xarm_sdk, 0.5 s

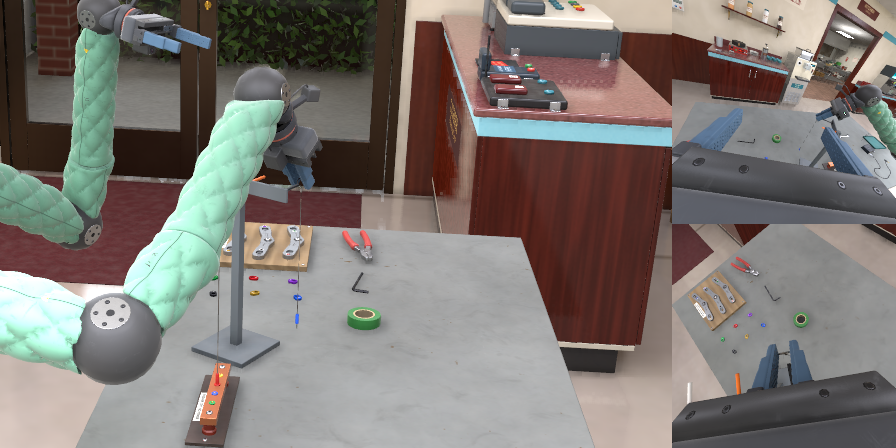R 772 245 1106, 25 53 -81, 90 -43 0, 17. L 505 539 1265, 94 -28 -18, -27 -96 9, 110. Camera 1017 -1559 1684, -9 94 -34, 99 12 5
right.set_servo_cartesian([772.0, 244.6, 1105.9, 180.0, -36.0, 64.8])
right.set_gripper_position(130)
left.set_servo_cartesian([504.9, 538.8, 1264.7, 153.6, -78.3, 10.4])
left.set_gripper_position(850)

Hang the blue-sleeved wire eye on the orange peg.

right.set_servo_cartesian([725.6, 276.9, 1106.4, 179.8, -36.2, 64.8])
right.set_gripper_position(84)
left.set_servo_cartesian([504.3, 538.6, 1265.0, 153.9, -78.4, 10.2])
